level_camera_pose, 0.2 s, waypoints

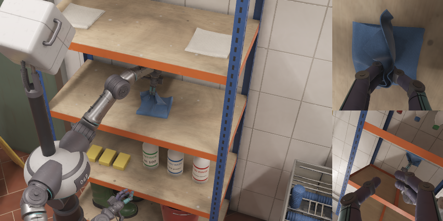R -132 1367 1066, 57 0 82, -72 48 50, 18, tips 0 -15 96, 8 14 96, -8 14 96. L -51 1307 1602, -9 100 3, 26 0 96, 0, tips 0 6 97, 8 -2 98, -8 -2 98. Camera 2342, 0 66 75, 100 -1 0
R467842516557500582428548550018t500500500i500500500m500500500 L487827651491600503526500596000t500500500i500500500m500500500

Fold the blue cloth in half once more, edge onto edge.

R467842516557500582428548550017 L488830654491600503526500596000t500489495i500508496m500509496
